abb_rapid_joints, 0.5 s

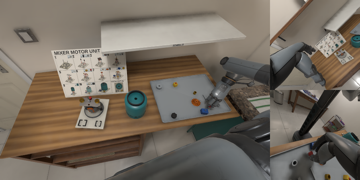R joints 14 84 -44 67 124 -87 -141, 312 -586 960, 0 0 -100, -41 91 0, 19, tips 17 29 124, 25 65 125, 6 64 124, -13 40 67. L joints 16 88 43 125 109 -104 25, 391 328 1485, 0 1 -100, -94 35 0, 96, tips 17 13 122, 29 -106 123, 6 -107 125, -18 -107 121. Torso joints 844. Base. Head -20 54. Camera 120 -25 1590, 56 -20 -80, -34 -94 0
T_ROB_R: MoveAbsJ [13.9,83.8,-43.6,66.6,123.7,-87.5,-140.5], vmax, fine, tool0;
T_ROB_R: g_MoveTo 18.7;
T_ROB_R: Set_thumb [16.8,29.2,124.0];
T_ROB_R: Set_index [25.1,64.7,124.7];
T_ROB_R: Set_middle [5.6,64.0,124.5];
T_ROB_R: Set_ring [-13.1,40.2,66.8];
T_ROB_L: MoveAbsJ [16.4,87.9,42.7,124.5,109.3,-103.7,25.3], vmax, fine, tool0;
T_ROB_L: g_MoveTo 96.0;
T_ROB_L: Set_thumb [16.9,12.7,121.9];
T_ROB_L: Set_index [29.1,-106.0,123.5];
T_ROB_L: Set_middle [5.6,-106.9,124.6];
T_ROB_L: Set_ring [-18.0,-107.0,121.0];
Set_torso [844.0];
Set_base [0.0,0.0,0.0];
Set_head [-19.7,53.6];

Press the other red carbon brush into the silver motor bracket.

T_ROB_R: MoveAbsJ [13.7,81.1,-44.1,64.9,121.9,-86.2,-141.1], vmax, fine, tool0;
T_ROB_R: Set_thumb [16.9,29.0,123.5];
T_ROB_R: Set_index [25.2,64.6,124.6];
T_ROB_R: Set_middle [5.6,64.0,124.3];
T_ROB_R: Set_ring [-13.3,40.3,66.4];
T_ROB_L: MoveAbsJ [16.4,87.8,42.8,124.6,109.2,-103.9,25.3], vmax, fine, tool0;
Set_base [0.1,0.0,0.0];
